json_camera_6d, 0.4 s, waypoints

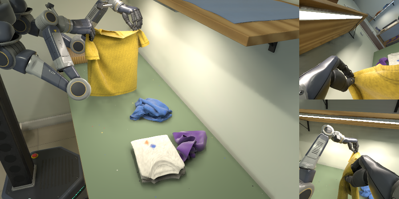R -296 -316 1160, 9 29 95, 90 -43 4, 0, tips 14 40 125, 22 50 126, 4 49 127, -13 47 122, -27 49 109. L -68 -366 1219, 42 88 20, -68 16 72, 0, tips 16 -33 124, 21 -47 124, 6 -46 125, -12 -48 122, -27 -49 109. Base. Camera 1563, 1 -83 -56
{"right": {"position": [-0.296, -0.316, 1.160], "rotation": [-0.420, -0.857, 0.299, 0.903, -0.428, 0.044], "gripper": 0.000, "thumb": [0.014, 0.040, 0.125], "index": [0.022, 0.050, 0.126], "middle": [0.004, 0.049, 0.127], "ring": [-0.013, 0.047, 0.122], "little": [-0.027, 0.049, 0.109]}, "left": {"position": [-0.068, -0.366, 1.219], "rotation": [-0.604, 0.441, -0.664, -0.677, 0.157, 0.719], "gripper": 0.000, "thumb": [0.016, -0.033, 0.124], "index": [0.021, -0.047, 0.124], "middle": [0.006, -0.046, 0.125], "ring": [-0.012, -0.048, 0.122], "little": [-0.027, -0.049, 0.109]}, "base": [0.000, 0.000, 0.000]}

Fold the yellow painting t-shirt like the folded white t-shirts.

{"right": {"position": [-0.297, -0.316, 1.160], "rotation": [-0.420, -0.857, 0.299, 0.903, -0.428, 0.044], "gripper": 0.000, "thumb": [0.017, 0.064, 0.114], "index": [0.020, 0.036, 0.119], "middle": [0.005, 0.040, 0.122], "ring": [-0.013, 0.047, 0.122], "little": [-0.027, 0.050, 0.109]}, "left": {"position": [-0.068, -0.366, 1.220], "rotation": [-0.602, 0.438, -0.668, -0.678, 0.161, 0.717], "gripper": 0.000, "thumb": [0.020, -0.067, 0.108], "index": [0.019, -0.028, 0.115], "middle": [0.005, -0.038, 0.120], "ring": [-0.012, -0.047, 0.122], "little": [-0.027, -0.049, 0.109]}, "base": [0.000, 0.000, 0.000]}
